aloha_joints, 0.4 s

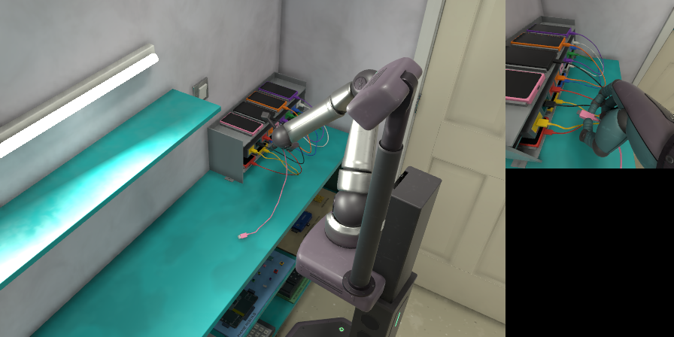R joints 64 38 53 119 73 -54 -14, 502 -251 999, 52 -6 -85, -11 -99 0, 2, tips 19 34 106, 18 57 108, 7 45 63, -10 43 56, -22 42 51. Torso joints 725. Base. Camera -342 1022 2165, 46 -61 -64, -79 -61 1
[1.117, 0.670, 0.923, 2.069, 1.282, -0.941, -0.238, 0.02, 0.019, 0.034, 0.106, 0.018, 0.057, 0.108, 0.007, 0.045, 0.063, -0.010, 0.043, 0.056, -0.022, 0.042, 0.051, 0.725, 0.000, 0.000, 0.000]

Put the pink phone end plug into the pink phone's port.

[1.130, 0.765, 0.877, 1.900, 1.216, -0.786, -0.437, 0.00, 0.018, 0.039, 0.103, 0.019, 0.050, 0.104, 0.007, 0.045, 0.063, -0.010, 0.043, 0.055, -0.021, 0.042, 0.051, 0.725, 0.000, 0.000, 0.000]
